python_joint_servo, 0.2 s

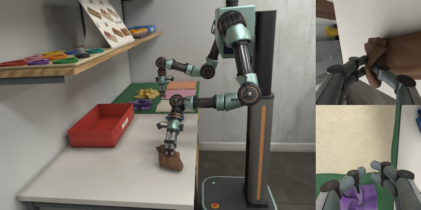R joints 14 1 95 1 -108 -89, 485 -241 104, 0 0 -100, 1 100 0, 8, tips 0 -13 145, 12 12 147, -12 11 146. L joints -17 23 106 -21 -85 88, 354 496 67, 12 67 -73, -14 -72 -68, 4, tips 0 13 146, 12 -7 148, -12 -8 148. Torso joints 802. Base. Camera 207 1479 630, 17 -93 -32, -98 -16 -7
right.servo_j([0.236, 0.010, 1.659, 0.009, -1.893, -1.559])
right.gripper.move(0.008)
right.move_thumb(0.000, -0.013, 0.145)
right.move_index(0.012, 0.012, 0.147)
right.move_middle(-0.012, 0.011, 0.146)
left.servo_j([-0.302, 0.399, 1.851, -0.368, -1.489, 1.542])
left.gripper.move(0.004)
left.move_thumb(0.000, 0.013, 0.146)
left.move_index(0.012, -0.007, 0.148)
left.move_middle(-0.012, -0.008, 0.148)
torso.move(0.802)
base.move(0.000, 0.000, 0.000)

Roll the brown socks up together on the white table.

right.move_thumb(0.000, -0.014, 0.146)
right.move_index(0.012, 0.012, 0.146)
left.servo_j([-0.280, 0.285, 1.797, -0.533, -1.470, 1.553])
left.gripper.move(0.000)
left.move_thumb(0.000, 0.002, 0.142)
left.move_index(0.012, 0.002, 0.144)
left.move_middle(-0.012, 0.001, 0.144)
